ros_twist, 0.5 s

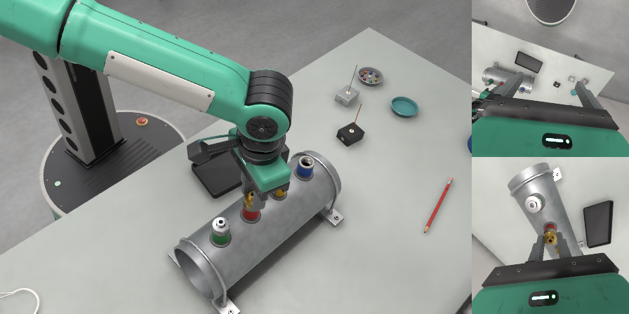R 753 -205 184, 0 0 -100, -92 40 0, 26. L 494 82 455, 0 0 -100, 0 100 0, 110. Camera 970 -554 789, -37 51 -78, 77 63 4

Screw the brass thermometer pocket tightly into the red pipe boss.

right_twist: {linear: {x: -0.002, y: -0.002, z: 0.000}, angular: {x: 0.00, y: 0.00, z: -0.01}}
right_gripper: {position: 0.038}
left_twist: {linear: {x: 0.000, y: -0.001, z: 0.000}, angular: {x: 0.00, y: 0.00, z: 0.00}}
left_gripper: {position: 0.110}
